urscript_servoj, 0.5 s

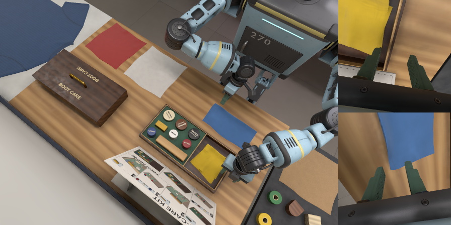R joints 101 19 -104 126 -120 86 27, 342 -36 80, 26 0 -97, 96 -11 26, 36. L joints 99 15 -89 53 78 -78 -143, 650 145 81, 13 1 -99, 3 100 2, 48. Torso joints 467. Base. Camera 926 -31 969, -37 -19 -91, -56 82 6
servoj([1.7661, 0.3259, -1.8163, 2.2025, -2.0910, 1.5060, 0.4786]) # right
rq_move(172) # right
servoj([1.7262, 0.2568, -1.5610, 0.9208, 1.3655, -1.3528, -2.4891]) # left
rq_move(143) # left
set_torso([0.467])
set_base([0.000, 0.000, 0.0000])

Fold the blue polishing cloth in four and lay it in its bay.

servoj([1.7044, 0.3081, -1.7610, 2.2148, -2.1760, 1.5850, 0.8291]) # right
rq_move(151) # right
servoj([1.7462, 0.3130, -1.5908, 1.1255, 1.4097, -1.4093, -2.3477]) # left
rq_move(136) # left
set_torso([0.466])
